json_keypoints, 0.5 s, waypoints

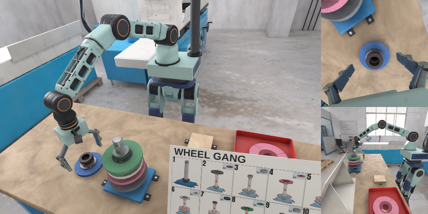R 667 -150 55, 0 -1 -100, 97 -26 0, 138. Base. Camera 1015 385 662, -73 -34 -59, -36 93 -9
{"arm": {"points": [667.6, -148.9, 175.0, 591.2, -129.3, 54.9, 743.7, -170.6, 55.1]}, "base": [0.0, 0.0, 0.000]}

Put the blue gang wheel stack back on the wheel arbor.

{"arm": {"points": [667.9, -149.1, 128.8, 610.6, -134.8, 8.9, 724.5, -165.6, 8.8]}}
